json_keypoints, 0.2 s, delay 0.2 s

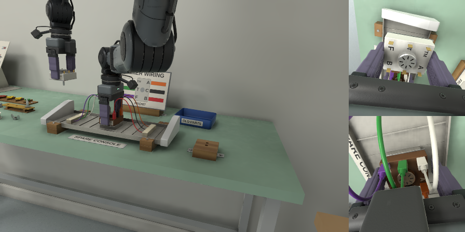R 509 -25 33, 0 0 -100, 98 -22 0, 84. L 549 161 168, -1 0 -100, 98 -22 -1, 71. Base. Camera -301 -258 309, 95 1 -30, 3 -100 7
{"right": {"points": [508.2, -24.4, 152.8, 457.9, -13.4, 32.6, 559.5, -36.0, 33.1]}, "left": {"points": [549.4, 160.9, 288.1, 593.1, 150.7, 167.8, 504.0, 170.6, 168.5]}, "base": [0.0, 0.0, 0.000]}

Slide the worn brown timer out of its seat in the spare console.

{"right": {"points": [509.1, -24.3, 152.8, 469.3, -15.7, 32.8, 548.8, -33.3, 32.8]}, "left": {"points": [549.5, 160.9, 288.7, 588.4, 151.8, 168.4, 508.9, 169.5, 168.9]}, "base": [0.0, 0.1, 0.000]}
